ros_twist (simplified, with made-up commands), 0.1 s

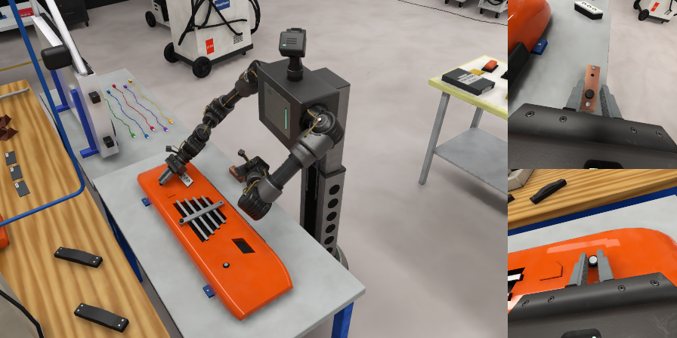R 616 -224 87, 84 10 -54, 13 -99 1, 18. L 253 -160 52, 11 -80 -59, -99 -13 0, 30. Base. Camera 851 1315 1344, -32 -71 -63, -89 45 -4

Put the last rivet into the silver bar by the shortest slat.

right_twist: {linear: {x: 0.000, y: 0.000, z: 0.000}, angular: {x: 0.00, y: 0.00, z: 0.00}}
right_gripper: {position: 0.000}
left_twist: {linear: {x: 0.002, y: 0.002, z: -0.029}, angular: {x: 0.00, y: 0.00, z: 0.00}}
left_gripper: {position: 0.030}
cmd_vel: {linear: {x: 0.000, y: 0.000}, angular: {z: 0.00}}
